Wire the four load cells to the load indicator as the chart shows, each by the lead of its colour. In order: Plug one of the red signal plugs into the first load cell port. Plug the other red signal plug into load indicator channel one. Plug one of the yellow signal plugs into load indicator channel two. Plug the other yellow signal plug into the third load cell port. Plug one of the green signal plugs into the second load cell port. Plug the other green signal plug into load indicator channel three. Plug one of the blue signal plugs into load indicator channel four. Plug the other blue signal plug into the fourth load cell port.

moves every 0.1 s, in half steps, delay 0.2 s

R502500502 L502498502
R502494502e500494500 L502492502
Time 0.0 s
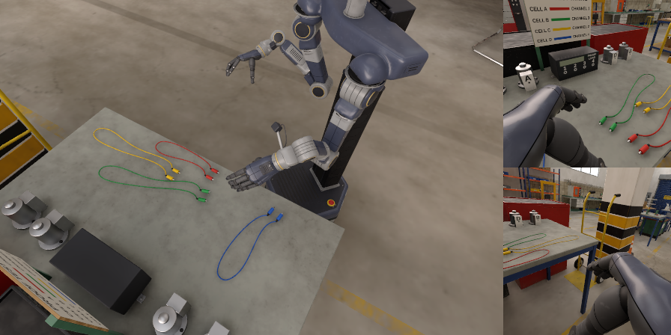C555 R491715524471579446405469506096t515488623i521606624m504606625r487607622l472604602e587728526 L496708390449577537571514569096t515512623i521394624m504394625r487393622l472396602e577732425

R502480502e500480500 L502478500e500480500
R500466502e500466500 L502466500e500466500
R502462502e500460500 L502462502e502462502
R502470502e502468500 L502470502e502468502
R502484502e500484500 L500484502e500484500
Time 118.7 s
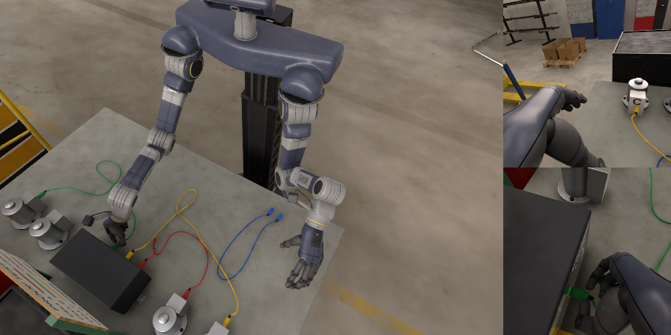C555 R390742337510583445425543551011t517528607i518563608m507545564r490543556l478541552e420711425 L533707310451584478488518598096t515512623i521394624m504394625r487393622l472396602e540725397

R569466565502468504500m499500505r500500502l500500503e515532549 L615522506498478484500
R584478550503452506500i500499500m500499504r500500502l500500502 L607522505501480486500
R587488529503442508500r500500502 L593518505501480488500
R584494517503440510500r500500502 L571514503499484490500
R582496514501440508500m500500501r500500502l501500501 L549510503499490492500
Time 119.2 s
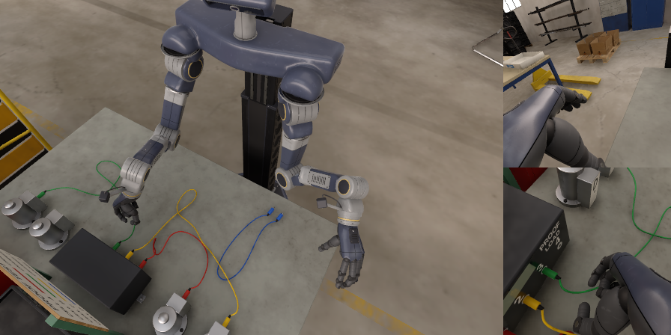C555 R403732351519584449415540534014t517526606i517568607m506544573r490540563l478540558e422718436 L565713311468590469471522593096t515512623i521394624m504394625r487393622l472396602e541726397

R582496512499438508500r500500502 L526504503499494494500
R581496510499438508500
R581496510497440506500l500499501
R581496510497440506500e504504518
R581496510497440506500e501502512
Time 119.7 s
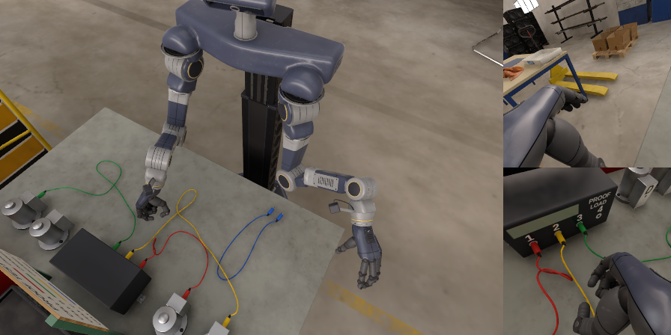C555 R427731355536587466407531481014t517526606i517567607m506543574r490540566l479540559e427722444 L577716311477591466464525590096t515512623i521394624m504394625r487393622l472396602e542725397

R581496510495440507500e503504510
R583496510494440505500
R581496510494440505500
R581494510492440503500
R582496512492440503500
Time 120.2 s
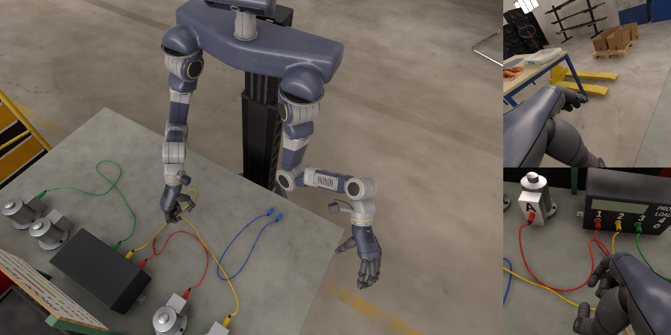C555 R450730358544589486430524432014t517526606i517567607m506543574r490540566l478539560e428723447 L577716311477591466464525590096t515512623i521394624m504394625r487393622l472396602e542725397

R584496511492440503500
R583496510490440501500
R581496510490440499500
R583498510492440499500e484484465
R581498510492440499500e484480459
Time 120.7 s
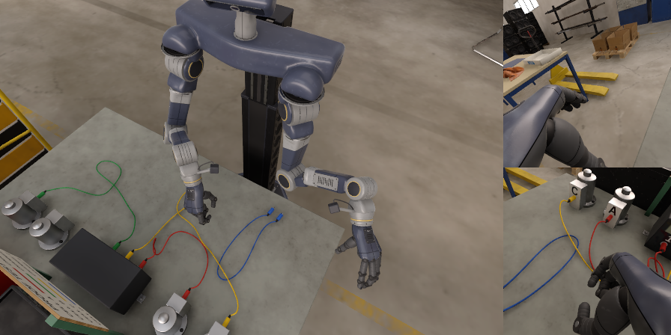C555 R473730361544590505478516404014t517526606i517567607m506543574r490540566l478539560e427722444 L577716311477591466464525590096t515512623i521394624m504394625r487393622l472396602e542725397

R579502510492440497500e490480457
R579508510491440495500
R579514510491442495500
R577520510493442495500
R573526511493442495500
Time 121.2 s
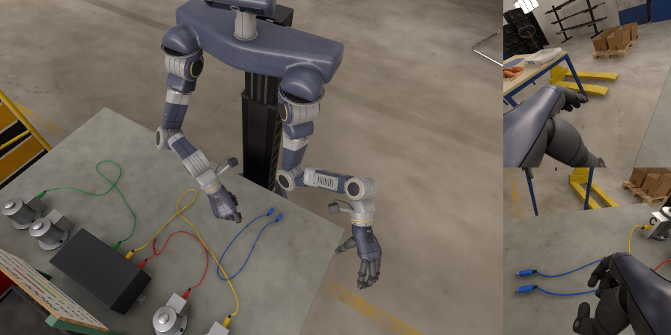C555 R497731364536590524540508409014t517526606i517567607m506543574r490540566l478539560e425716430 L577716311477591466464525590096t515512623i521394624m504394625r487393622l472396602e542725397

R563532508493446495500
R553534507495454494500
R541530506497464494500
R529522505497474494500
R514512503498488496500
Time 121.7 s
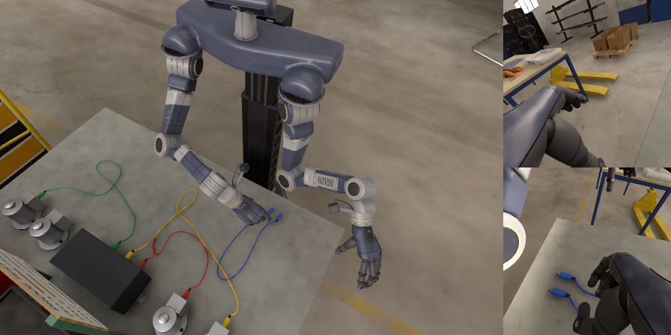C555 R514738366525591534577502436014t517526606i517567607m506543574r490540566l478539560e429711420 L577716311477591466464525590096t515512623i521394624m504394625r487393622l472396602e542725397

hold
R498500502500500500500
hold
hold
hold
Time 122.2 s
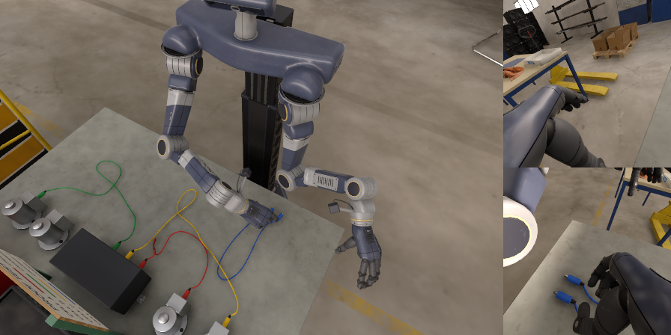C555 R518741366523590536584500446014t517526606i517567607m506543574r490540566l478539560e432709417 L577716311477591466464525590096t515512623i521394624m504394625r487393622l472396602e542725397

hold
R498498504 L498496504
hold
R498500504
L500498504
hold
R498498502
R508514515
R522544540
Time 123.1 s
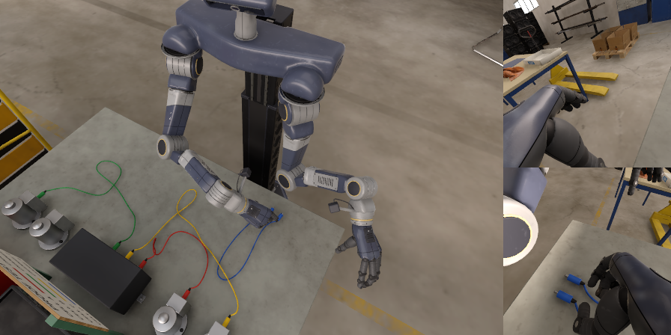C555 R517741366523590536584500446014t517526606i517567607m506543574r490540566l478539560e432709417 L577716311477591466464525590096t515512623i521394624m504394625r487393622l472396602e542725397

R527556545
R515544525
R499530508
R487520509
R485514510e489504509
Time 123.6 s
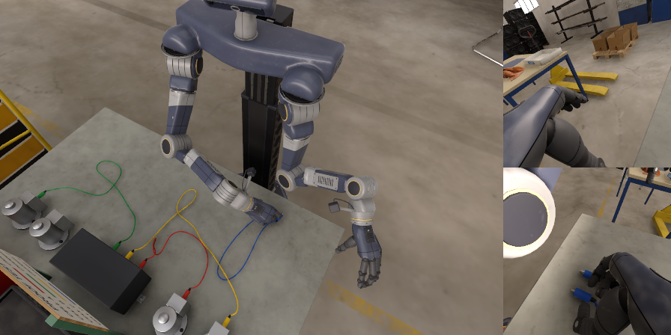C555 R522752373523590536584500446014t517526606i517567607m506543574r490540566l478539560e433714423 L577716311477591466464525590096t515512623i521394624m504394625r487393622l472396602e542725397

R491508507
R498504502
R500502504
hold
hold
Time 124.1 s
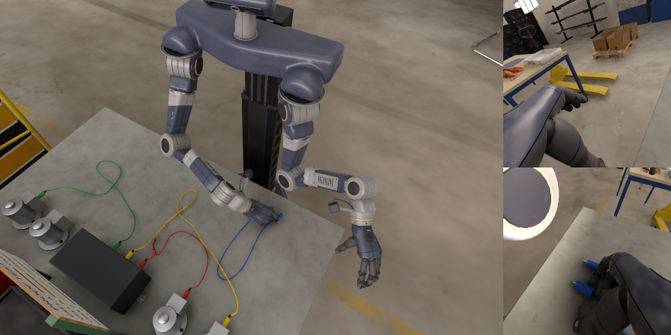C555 R520755374523590536584500446014t517526606i517567607m506543574r490540566l478539560e432715425 L577716311477591466464525590096t515512623i521394624m504394625r487393622l472396602e542725397

hold
Rt500505500i500495500
hold
hold
Rt500502500i500495500
hold
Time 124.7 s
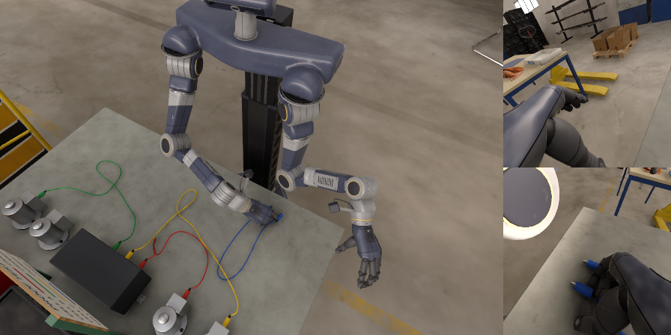C555 R519755374523590536584500446009t517530606i518564608m506543574r490540566l478539560e432715425 L577716311477591466464525590096t515512623i521394624m504394625r487393622l472396602e542725397

Rt500502500i500495500
Rt500503500i501495500
Rt500499500i500499500
Rt501506497i501494496m500500498r500500499l501501498
Rt502513493i503488492m500500497r500500497l501500497
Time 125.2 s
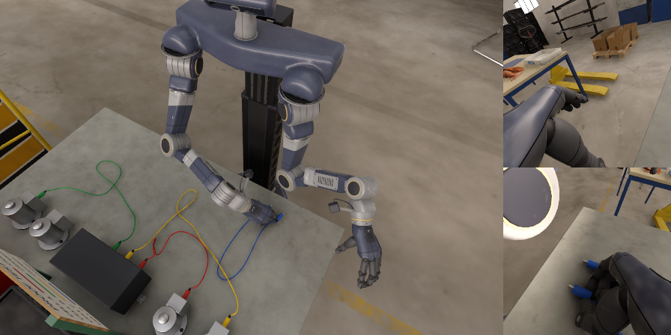C555 R519755374523590536584500446003t517533607i518558609m506543574r490540566l478539560e432715425 L577716311477591466464525590096t515512623i521394624m504394625r487393622l472396602e542725397

Rt503518490i504484489m500500497l501500497
Rt502516491m500500497r500500497l501500497
R500494502t503514493i498486492m500500497r500500497
R500486502t502509497i501490496m500500497l500500498
R494470499500502500500t502507497i502492497m500500497r500500497l500500498
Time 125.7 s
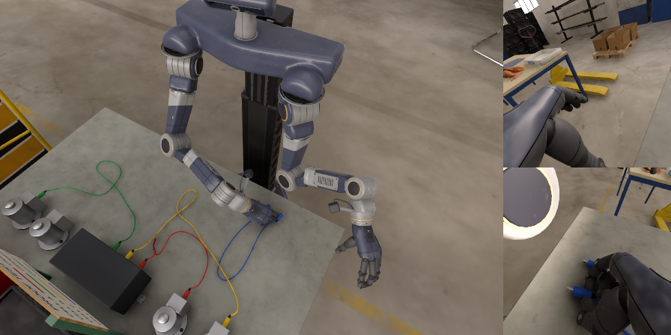C555 R519755374523590536584500446000t517535605i520557607m506543571r490540563l479539557e432715425 L577716311477591466464525590096t515512623i521394624m504394625r487393622l472396602e542725397

R485452491500508500500m500500497l500500498
R467440475500524502500i501491495m500500497r500501497l500501498
R441436456502544504500
R422442444504556504500t501509496m500500497r500501498l500501498
R417456440504560502500t502511494i502489493m500501498r500501498
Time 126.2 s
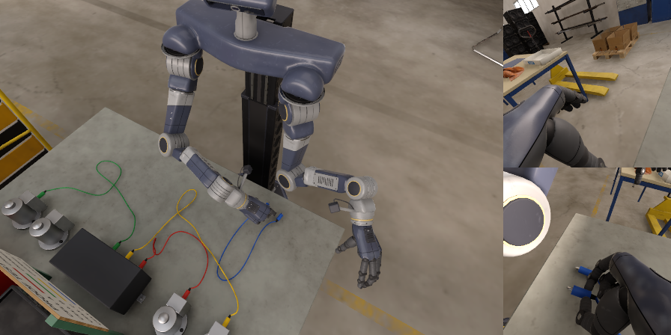C555 R515744370527591533576501435001t518534606i519557608m507543566r490540558l479540553e428714426 L577716311477591466464525590096t515512623i521394624m504394625r487393622l472396602e542725397

R416466442504562504500t502512494i502487492l500501499
R416472444504562504500t502514492i501485490m500501499r499501499l500501499
R412476451504560502500t503516491i500484489r499502499
R409480459506560501500t503518490i501483488e488502515
R404484466506562501500e489504515
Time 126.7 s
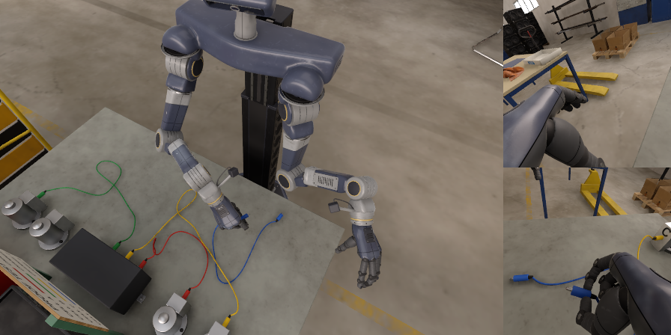C555 R494734354539590519534505406001t517534606i521557608m506544563r490542556l478541551e425716430 L577716311477591466464525590096t515512623i521394624m504394625r487393622l472396602e542725397

R401488472504562502500e494506517
R397492480504562500500
R394494487504560500500
R393496495506560499500
R392500503506562499500
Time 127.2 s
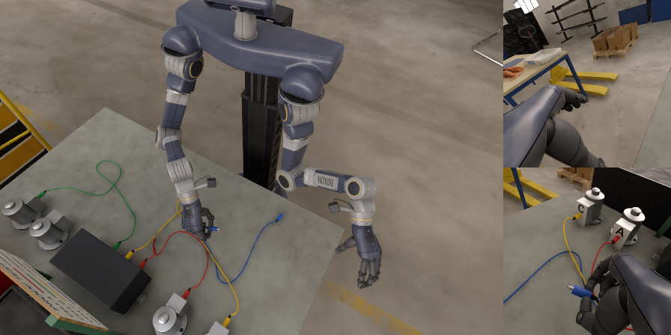C555 R465730344544589496471511405001t518535606i519557608m506545563r490543556l478542551e423718437 L577716311477591466464525590096t515512623i521394624m504394625r487393622l472396602e542725397

R392502509504562498500
R395502517504560498500
R398504525504560498500
R401506530504562496500e502506518
R403508538504562496500e500504518
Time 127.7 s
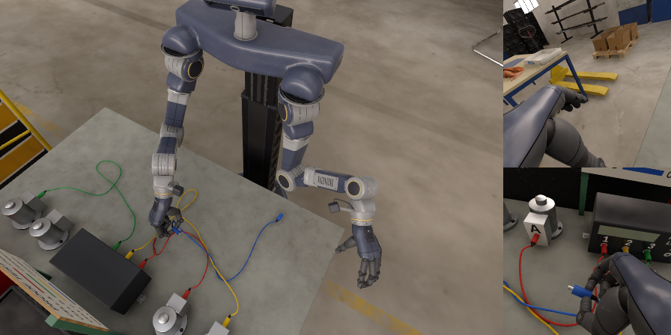C555 R435730345539589476424516437001t518535606i519557608m506545563r490543556l478542551e425721443 L577716311477591466464525590096t515512623i521394624m504394625r487393622l472396602e542725397

R406508546504562496500
R409510552504560496500
R409512552502560496500
R412516543502562496500
R413520533500562496500
